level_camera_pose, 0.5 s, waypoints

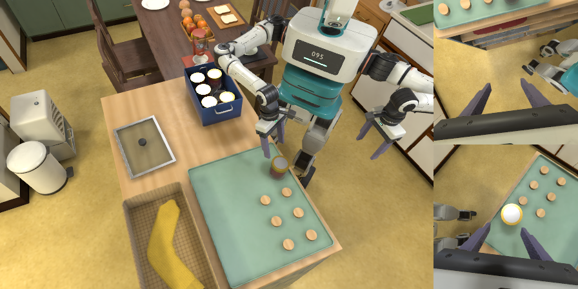R 237 929 635, 23 95 -19, -67 1 -75, 86. L 588 889 613, 0 100 0, -29 0 96, 84. Base. Camera 1068, 0 82 57, 100 0 0
R559732409523595481433501425086 L647722403500600500471500596084 B500500500

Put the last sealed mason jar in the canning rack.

R566733398521596480433500426086
